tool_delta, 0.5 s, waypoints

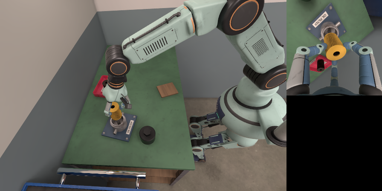R -163 498 334, -27 96 -4, -95 -27 -14, 47, tips 0 -29 146, 29 18 146, -27 16 146. Base. Camera 671, -5 78 62, 100 6 0

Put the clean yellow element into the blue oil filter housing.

R504503505500501499485t500532483i460478476m535478477 B500500500
